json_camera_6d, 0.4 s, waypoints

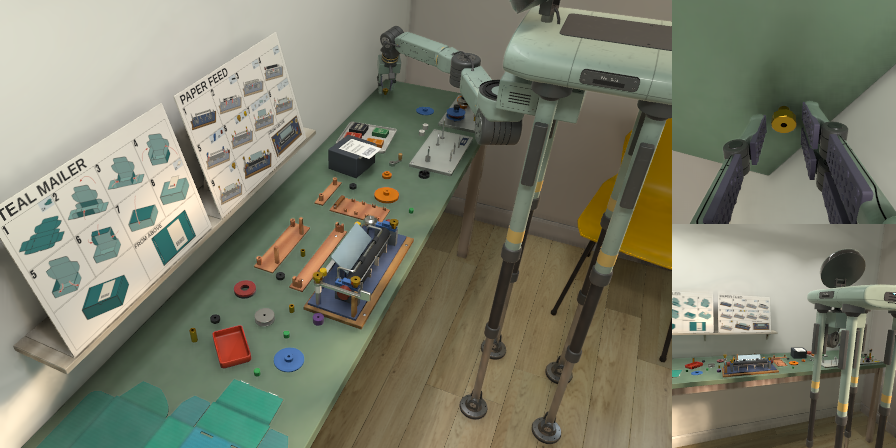R 199 -547 2388, -3 52 85, -100 5 -7, 33. Base. Camera 1826, 0 -80 -61
{"arm": {"position": [0.199, -0.547, 2.388], "rotation": [0.079, 0.850, -0.521, -0.996, 0.053, -0.065], "gripper": 0.033}, "base": [0.000, 0.000, 0.000]}

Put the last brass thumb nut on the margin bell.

{"arm": {"position": [0.199, -0.542, 2.391], "rotation": [0.079, 0.849, -0.522, -0.996, 0.053, -0.065], "gripper": 0.033}, "base": [0.000, 0.000, 0.000]}
